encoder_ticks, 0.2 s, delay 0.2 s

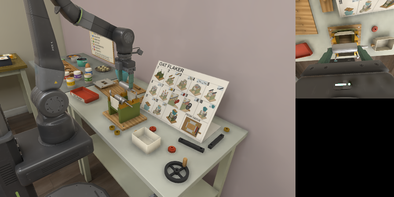R joints -2 12 104 0 64 2, 406 -53 1061, 0 0 -100, 0 -100 0, 81. Torso joints 477. Base. Camera -84 -776 1431, 59 66 -47, 76 -66 2
2025,2188,3230,2050,2773,2071,81,477,0,0,2048

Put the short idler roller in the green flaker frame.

2029,2215,3263,2047,2715,2067,71,477,0,0,2048
